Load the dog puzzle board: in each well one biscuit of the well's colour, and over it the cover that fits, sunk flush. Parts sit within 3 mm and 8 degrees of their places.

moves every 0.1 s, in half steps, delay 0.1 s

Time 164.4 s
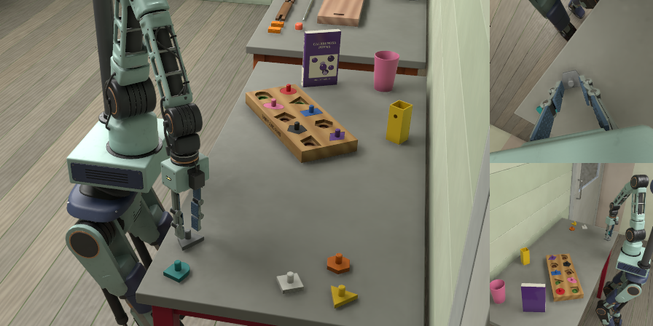C531 R464749593500600499573501568035e437611644

R500508500
R500504500
hold
hold
R500500500500500500486
hold
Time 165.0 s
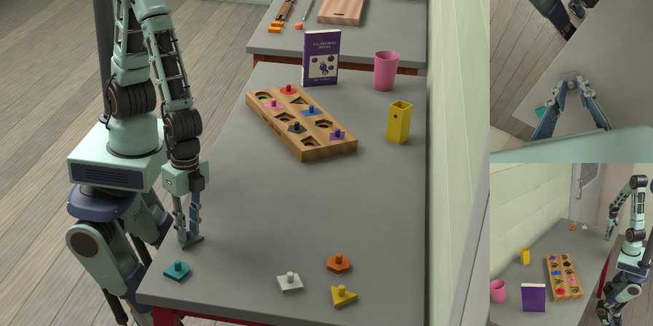C531 R464750593500600499573501568026e438612642

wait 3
R500500500500500500496
hold
hold
R500482500
R503460503
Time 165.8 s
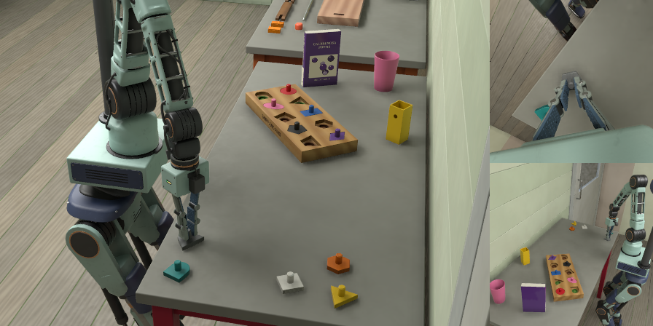C531 R464750593500600499573501568015e439612642

R513438517500496500500
R529426538500490500500
R550448567501482502500
R568478589502476501500
R581496598502470501500
